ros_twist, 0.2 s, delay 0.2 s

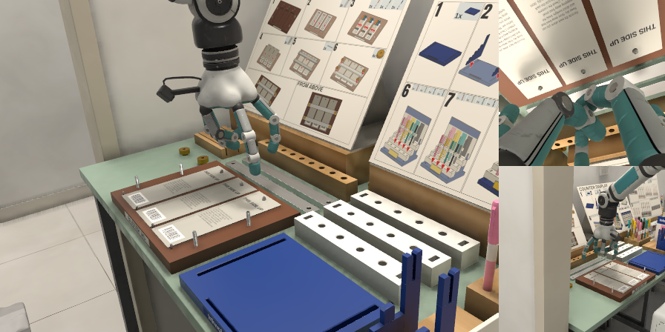R 564 -122 91, 2 -1 -100, 98 21 2, 102, tips 0 23 112, -3 4 129, 51 70 146, -40 54 146, -82 -27 147. Base. Camera 205 -822 392, 45 81 -39, 85 -52 -9

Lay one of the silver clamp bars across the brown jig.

twist: {linear: {x: 0.015, y: -0.017, z: -0.103}, angular: {x: 0.04, y: 0.11, z: 0.65}}
gripper: {position: 0.101}
thumb: {thumb_x: 0.000, thumb_y: 0.000, thumb_z: 0.000}
index: {index_x: 0.000, index_y: 0.000, index_z: 0.000}
middle: {middle_x: 0.000, middle_y: 0.000, middle_z: 0.000}
ring: {ring_x: 0.000, ring_y: 0.000, ring_z: 0.000}
little: {little_x: 0.000, little_y: 0.000, little_z: 0.000}
cmd_vel: {linear: {x: 0.000, y: 0.000}, angular: {z: 0.00}}
